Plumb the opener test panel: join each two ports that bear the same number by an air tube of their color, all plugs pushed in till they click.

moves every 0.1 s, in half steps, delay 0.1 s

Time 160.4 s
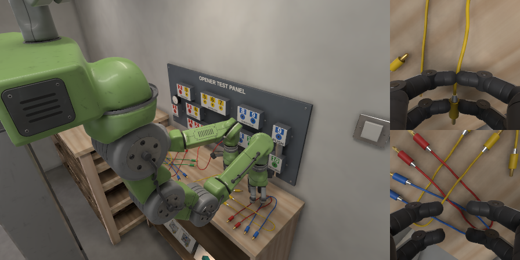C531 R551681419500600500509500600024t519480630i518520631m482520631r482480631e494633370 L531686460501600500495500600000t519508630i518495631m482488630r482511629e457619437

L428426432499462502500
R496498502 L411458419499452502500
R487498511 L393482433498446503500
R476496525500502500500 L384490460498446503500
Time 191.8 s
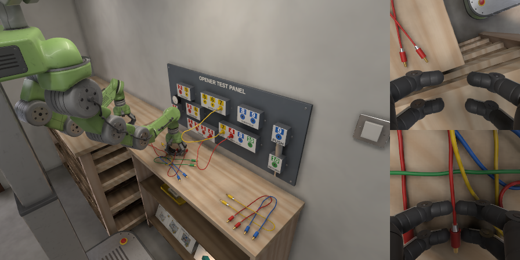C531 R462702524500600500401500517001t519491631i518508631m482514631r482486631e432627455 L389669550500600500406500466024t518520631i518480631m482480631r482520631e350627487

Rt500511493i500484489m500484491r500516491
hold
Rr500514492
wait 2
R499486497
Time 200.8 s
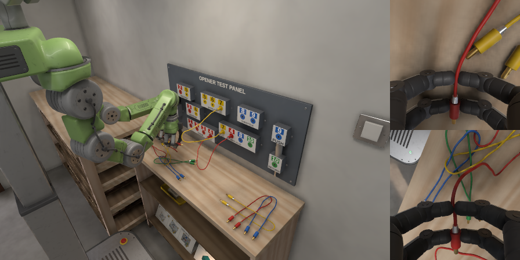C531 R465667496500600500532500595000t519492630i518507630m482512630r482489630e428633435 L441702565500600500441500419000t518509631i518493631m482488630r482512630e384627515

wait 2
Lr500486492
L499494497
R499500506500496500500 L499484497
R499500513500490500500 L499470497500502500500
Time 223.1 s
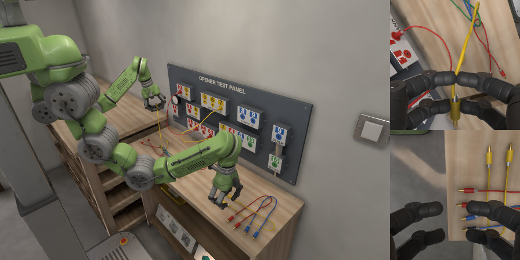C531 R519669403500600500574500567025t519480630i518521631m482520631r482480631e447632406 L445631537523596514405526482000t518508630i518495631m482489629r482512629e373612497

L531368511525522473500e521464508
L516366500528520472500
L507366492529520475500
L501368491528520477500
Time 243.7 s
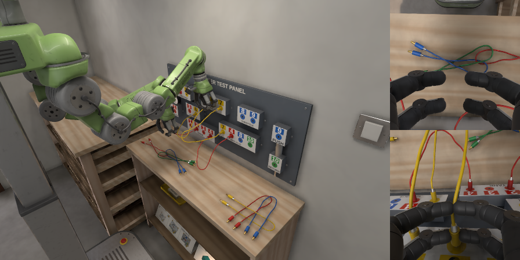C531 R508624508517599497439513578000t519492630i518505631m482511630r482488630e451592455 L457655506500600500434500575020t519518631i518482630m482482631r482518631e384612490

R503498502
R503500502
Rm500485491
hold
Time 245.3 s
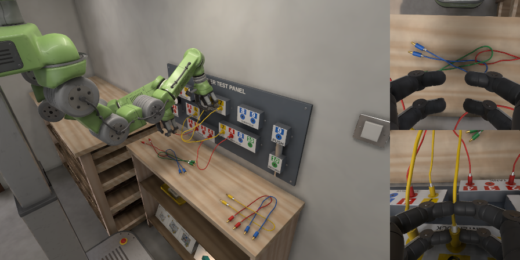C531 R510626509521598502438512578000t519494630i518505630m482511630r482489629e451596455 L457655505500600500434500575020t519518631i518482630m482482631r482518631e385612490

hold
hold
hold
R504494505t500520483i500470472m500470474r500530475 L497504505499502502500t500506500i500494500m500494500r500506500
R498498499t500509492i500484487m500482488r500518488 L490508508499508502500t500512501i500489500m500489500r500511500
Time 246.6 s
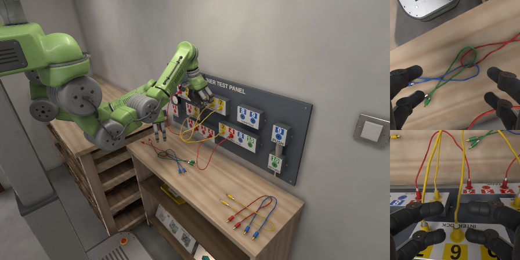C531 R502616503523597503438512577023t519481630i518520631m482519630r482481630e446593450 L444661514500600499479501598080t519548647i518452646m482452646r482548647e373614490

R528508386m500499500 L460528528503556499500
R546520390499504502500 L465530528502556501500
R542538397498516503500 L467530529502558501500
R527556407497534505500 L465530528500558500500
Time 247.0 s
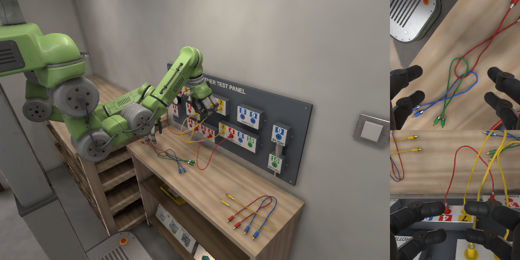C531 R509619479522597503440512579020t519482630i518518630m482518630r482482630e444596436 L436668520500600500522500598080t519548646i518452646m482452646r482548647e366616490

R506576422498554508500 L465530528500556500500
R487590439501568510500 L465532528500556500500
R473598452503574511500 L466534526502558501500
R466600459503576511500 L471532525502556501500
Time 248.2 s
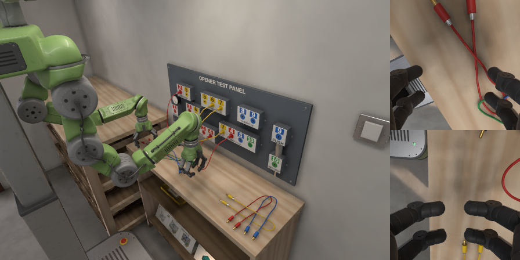C531 R488676452500600499571501570020t519482630i518518630m482518630r482482630e427638416 L420687534499600500597501524080t519548646i518452646m482452646r482548647e358618490

R487514495 L494504503
R494504499500500500500
hold
hold
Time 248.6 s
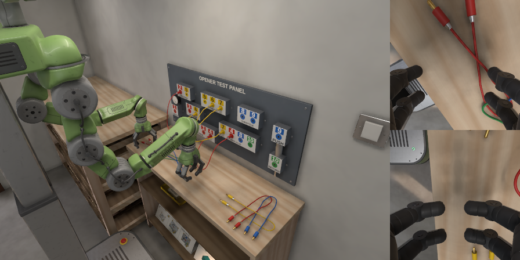C531 R486679451500600500574500567020t519482630i518518630m482518630r482482630e423640414 L419688535500600500598500521080t519548646i518452646m482452646r482548647e357618489

hold
hold
hold
L499500497
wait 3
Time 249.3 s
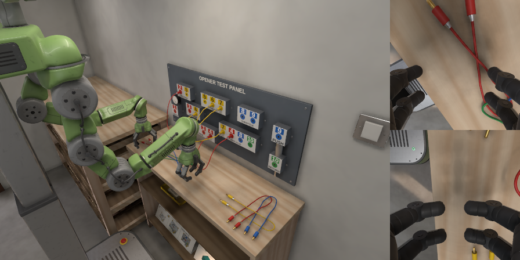C531 R486679451500600500574501567020t519482630i518518630m482518630r482482630e423640414 L419688535500600500598500521080t519548646i518452646m482452646r482548647e357619489

B500497500
B500489500
B500477500
B500466500
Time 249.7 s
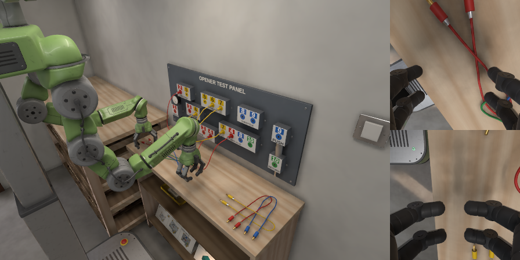C531 R487679450500600499574501567020t519482630i518518630m482518630r482482630e424640413 L421688533500600500598500521080t519548646i518452646m482452646r482548647e358619488

B500457500
B500449500
B500444499
B500442499
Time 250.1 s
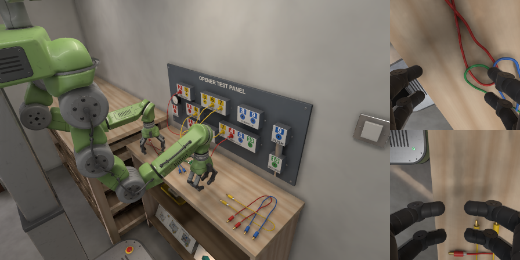C531 R501679434500600500574501567020t519482630i518518630m482518630r482482630e436640399 L434688517500600500598500521080t519548646i518452646m482452646r482548647e370619475

B500442500
B500445500
B500451500
B500458500
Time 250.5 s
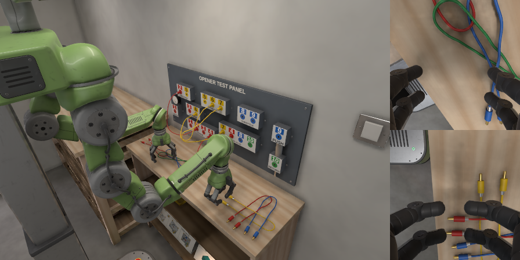C531 R517679415499600500574501567020t519482630i518518630m482518630r482482630e452640381 L451688499500600500598500521080t519548646i518452646m482452646r482548647e386619456

B500468500
L495500504 B500479500
B500490500
hold
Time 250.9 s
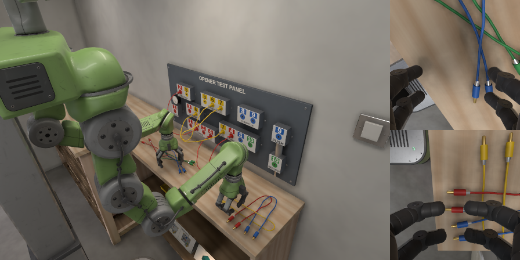C531 R526679405499600500574501567020t519482630i518518630m482518630r482482630e462640369 L459688489500600501598500521080t519548646i518452646m482452646r482548647e396619445

hold
hold
hold
hold
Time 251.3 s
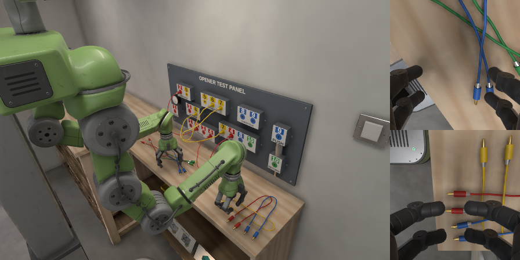C531 R525679406500600499574501567020t519482630i518518630m482518630r482482630e462640369 L458688490500600500598500521080t519548646i518452646m482452646r482548647e396619444

hold
hold
hold
hold
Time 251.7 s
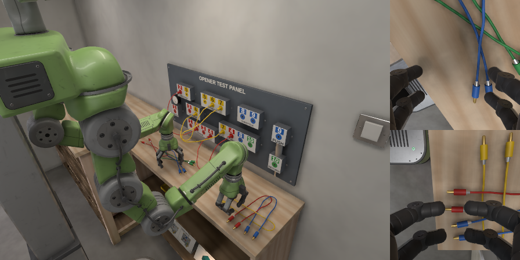C531 R526679406499600500574501567020t519482630i518518630m482518630r482482630e463640369 L459688489500600500598500521080t519548646i518452646m482452646r482548647e396619444

L500498493508500507500
L505498484517500515500
L510500471525502521500
L513508461527504525500
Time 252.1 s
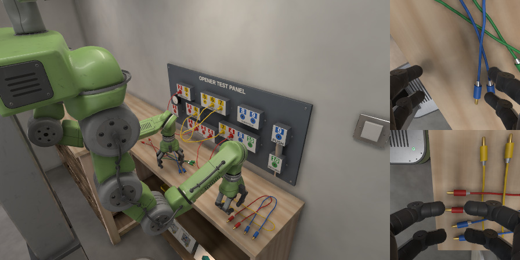C531 R525679406500600500574501567020t519482630i518518630m482518630r482482630e463640369 L459688488493599509598505521080t519548646i518452646m482452646r482548647e397618444

L512522463519504518500
L508532475509502508500
L503528488
L499518495
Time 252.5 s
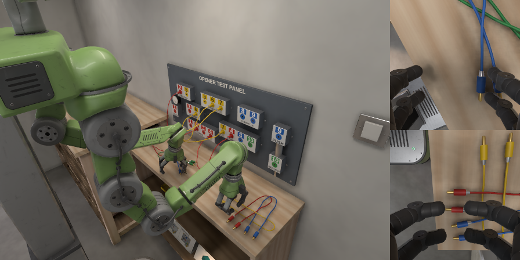C531 R526679406500600500574501567020t519482630i518518630m482518630r482482630e463640369 L462693481482596521597514521080t519548646i518452646m482452646r482548647e401620442

L495508497
L489502498500500500500
L484502500
L482502503r500498500
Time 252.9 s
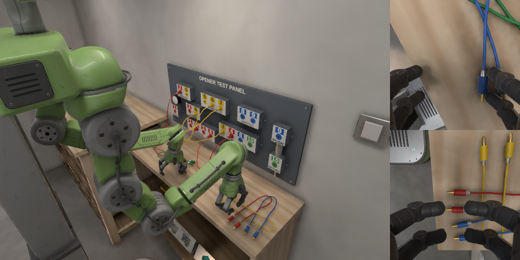C531 R525679406500600500574501567020t519482630i518518630m482518630r482482630e463640369 L461695481482596521597513521080t519548646i518452646m482452646r482550646e401620442

L481502505
L482500508
L482500508r500497500
L481500505
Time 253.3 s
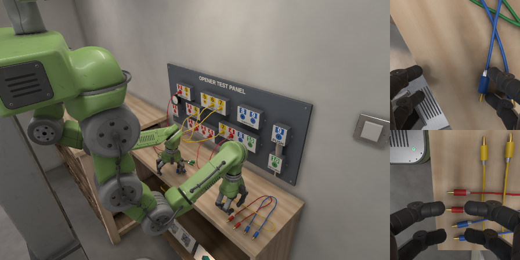C531 R525679406500600500574501567020t519482630i518518630m482518630r482482630e463640369 L457695482482596521597513521080t519548646i518452646m482452646r482549646e398621441

L481500505r500498501
L481500505r500498501
L481500505
L481502505
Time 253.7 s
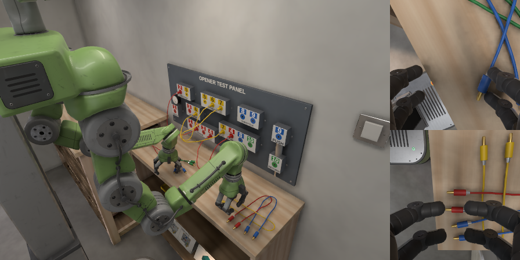C531 R525679406500600500574501567020t519482630i518518630m482518630r482482630e463640369 L454695483482596521597513521080t519548646i518452646m482452646r482548647e395621441

L487502502
hold
hold
L497494501t500498500i500503500m500503500r500497500
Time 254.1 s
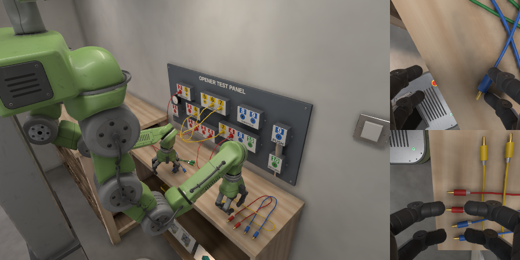C531 R525679406500600500574501567020t519482630i518518630m482518630r482482630e463640369 L452695484483596521597513521080t519548646i518452646m482452646r482548647e394621440

L500488504500500500500t500492495i500509494m500509494r500492495
L507478511494498494500t500489490i500513489m500513489r500488488
L515472518487498487500t500489488i500513485m500513485r500487484
L521474527479498481500t500489488i500511489m500511489r500489488
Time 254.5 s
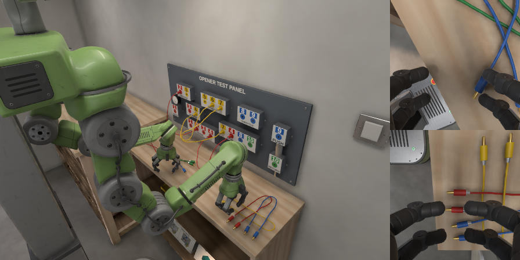C531 R525679406500600500574501567020t519482630i518518630m482518630r482482630e463640369 L453692485485597517597511521059t519538640i518463639m482463639r482537639e394620440

L522482529475498479500t500491493i500511494m500511494r500490494
L517488522480500483500i500510498m500510498r500490498
L511494513487500487500t500497499i500505500m500505500r500495500
Lt500496500i500505500m500505500r500495500
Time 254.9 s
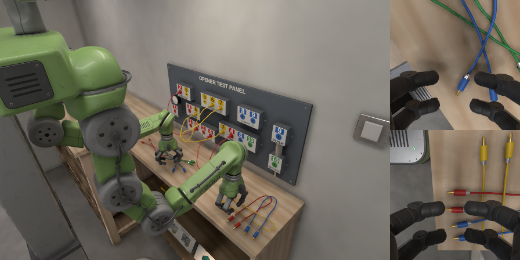C531 R525679406500600500574501567020t519482630i518518630m482518630r482482630e463640369 L458688490498600502598502521036t519528631i518476631m482476631r482525630e396619444

L500498500498500496500t500495500r500497500
Lt500497500i500501500m500501500r500499500
Lt500492497i500509496m500509496r500491496
L500500500502502501500t500498500i500503500m500503500r500497500
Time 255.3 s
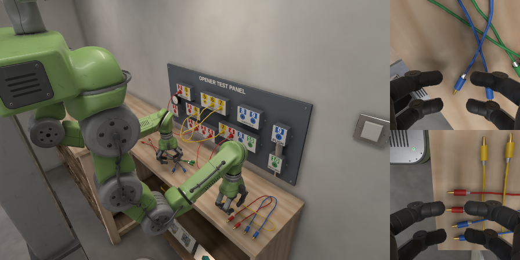C531 R525679406500600500574501567020t519482630i518518630m482518630r482482630e463640369 L458688490501600500598500521029t519523631i518479631m482479631r482522630e397619445

L503506502502518501500t500496501
L507512504500536500500t500498499i500504499m500504499r500496499
L511526504500552500500t500492496i500513494m500513494r500487494
L514538504500560500500t500500499i500501500m500501500r500499500
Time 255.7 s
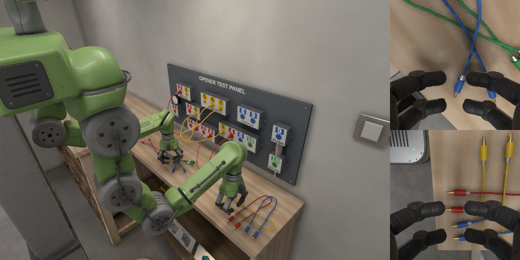C531 R525679406500600500574501567020t519482630i518518630m482518630r482482630e463640369 L460690491500600500600500502018t519518630i518484629m482484629r482516629e398619445

L510542503500544500500t500502502i500495503m500495503r500505503
L505542503501520498500
L502532501i500495502m500495502r500505502
L498518499
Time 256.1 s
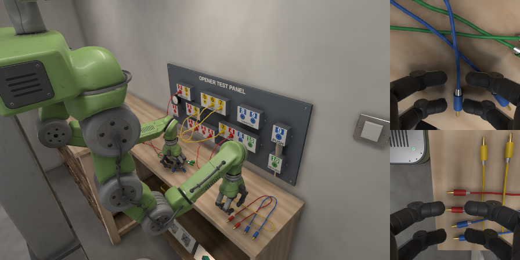C531 R525679406500600500574501567020t519482630i518518630m482518630r482482630e463640369 L462700492500600500597500476020t519519630i518483631m482483631r482517631e401621448

L496510500
L493506500500500500500
L493502500
Lt500499500
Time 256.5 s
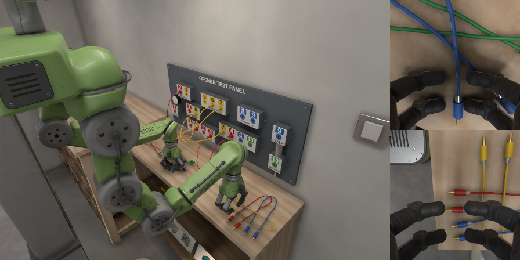C531 R525679406500600500574501567020t519482630i518518630m482518630r482482630e463640369 L461702492500600500597500476021t519519631i518482631m482482631r482519631e401622448

hold
hold
Lt500495500i500505500m500505500r500495500
L498500499500498500500
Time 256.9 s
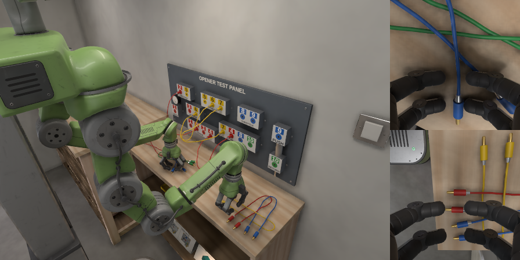C531 R525679406500600500574501567020t519482630i518518630m482518630r482482630e463640369 L461702492500600500597500476021t519519631i518482631m482482631r482519631e401622448

Lt500495500i500505500m500505500r500495500
Lt500497500i500505500m500505500r500495500
Lt500497500i500505500m500505500r500495500
Lt500497500i500505500m500501500r500499500
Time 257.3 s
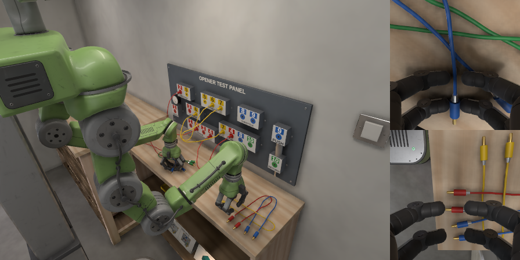C531 R525679406500600500574501567020t519482630i518518630m482518630r482482630e463640369 L461702492500600500597500477010t519514631i518488631m482487631r482513631e401622447

Lt500496500i500505500m500500499r500500499
Lt500496500i500505500
Lt500496500i500505500
Lt500496500i500506500
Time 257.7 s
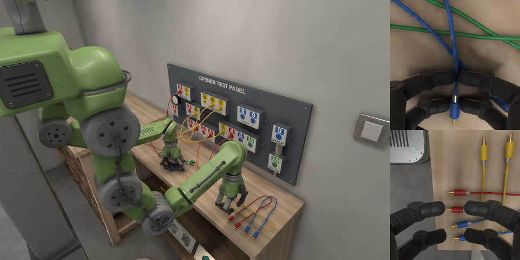C531 R525679406500600500574501567020t519482630i518518630m482518630r482482630e463640369 L461702492500600500597500477001t519510631i518493631m482487631r482514631e401622448

Lt500498500i500506499
Lt500501499i500507499
Lt500496497i500507495m500506497r500494497
Lt500491494i500512491m500512493r500488493
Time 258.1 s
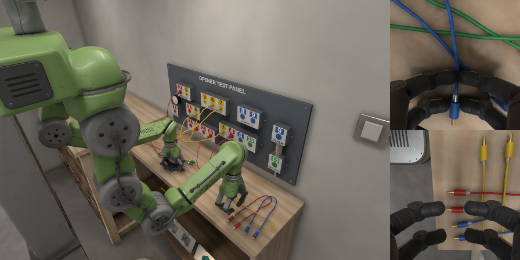C531 R525679406500600500574501567020t519482630i518518630m482518630r482482630e463640369 L461702492500600500597500477000t519511631i518495632m482487631r482514631e400622447

Lt500488493i500515488m500516491r500484491
hold
Lm500514492
hold
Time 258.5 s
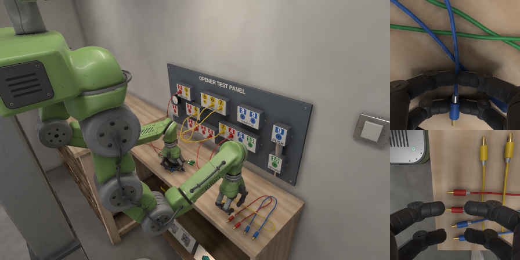C531 R525679406500600500574501567020t519482630i518518630m482518630r482482630e463640369 L461702492500600500597500477000t519508630i518496630m482489629r482512629e401622447

hold
hold
L497500501
hold
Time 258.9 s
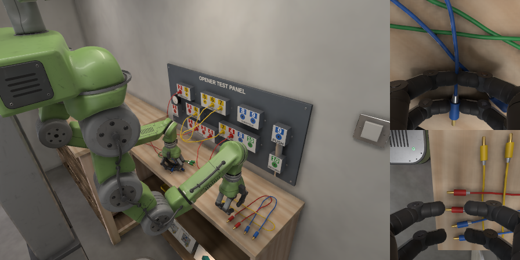C531 R525679406500600500574501567020t519482630i518518630m482518630r482482630e463640369 L461702492500600500597500477000t519508630i518496630m482489629r482512629e401622447

hold
hold
L495488497
L489476491
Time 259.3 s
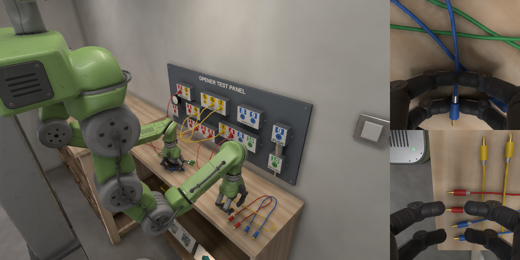C531 R525679406500600500574501567020t519482630i518518630m482518630r482482630e463640369 L461702492500600500597500477000t519508630i518496630m482489629r482512629e401622447

L472470477e471486478
Re500498500 L455472462e455484466
L457482463
L470492473
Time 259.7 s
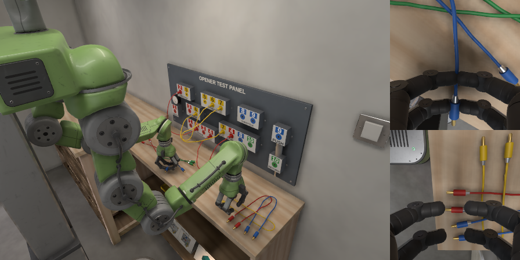C531 R525679406500600500574501567020t519482630i518518630m482518630r482482630e462640369 L454696487500600500597500477000t519508630i518496630m482489629r482512629e394620443

L485488486
L496474500499494502500
L494450515500474500500
L489426526500454500500
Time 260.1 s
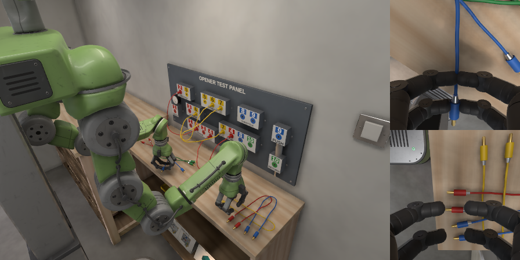C531 R525679406500600500574501567020t519482630i518518630m482518630r482482630e463640369 L452691485500600500598500481000t519508630i518496630m482489629r482512629e390618440

L485402542500436500500e511490513
L486384559499422502500e524492526
L498376578499416502500e547484551
L516374595501416498500e559470570
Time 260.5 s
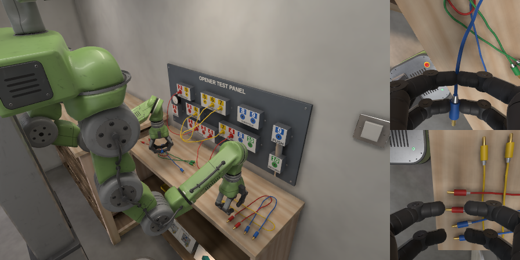C531 R525679406500600500574500567020t519482630i518518630m482518630r482482630e463640369 L449670496501600500595499531000t519508630i518496630m482489629r482512629e392616442

L527376604508416486500
L530374603517416475500
L524374593521418468500
L516378584521420464500e517484538
